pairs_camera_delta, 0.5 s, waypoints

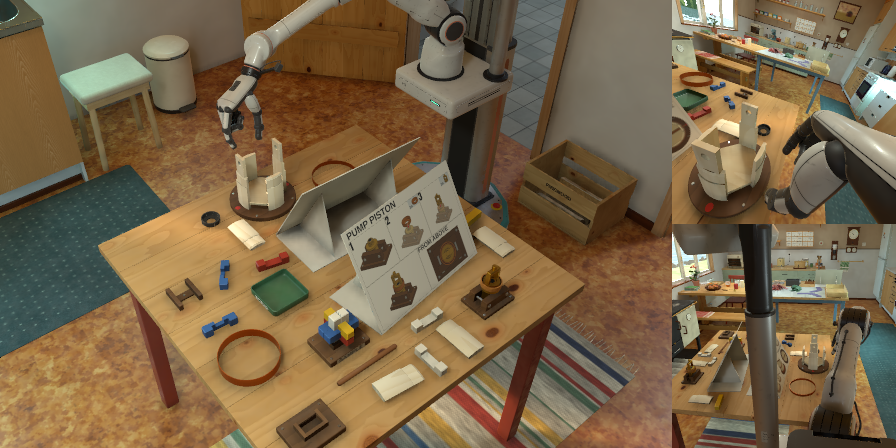R -284 -268 2226, 17 90 41, -80 37 -47, 44, tips 21 21 177, 21 112 178, 9 62 105, -14 57 94, -30 55 85. Base. Camera 1464, 0 -74 -68

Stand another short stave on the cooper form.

position x=+57 y=-41 z=-188 rotation rx=-1.4 ry=-11.5 rz=+1.5 grip=+1 thumb thumb_x=+0 thumb_y=-1 thumb_z=+0 index index_x=+0 index_y=+0 index_z=+0 middle middle_x=+0 middle_y=+0 middle_z=+0 ring ring_x=+0 ring_y=+1 ring_z=+0 little little_x=+0 little_y=+0 little_z=+0 | base forward=+0 left=+0 turn_left=+0.0
